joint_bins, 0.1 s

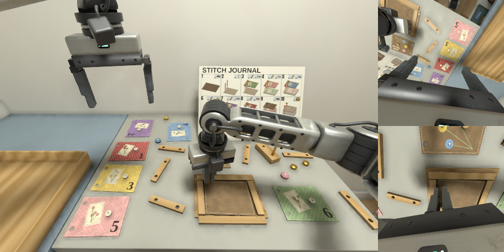R joints 70 36 -76 106 -105 96 64, 416 -121 52, 0 0 -100, 7 -100 0, 7. L joints 114 20 -89 78 -70 103 -119, 465 74 296, 0 0 -100, 0 100 0, 110. Torso joints 342. Base. Head -10 36. Camera 127 -15 452, 80 -14 -58, -17 -99 0

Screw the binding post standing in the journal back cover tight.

125 127 132 128 126 130 169 0 128 128 128 128 128 128 128 255 128 128 128 128 128 128
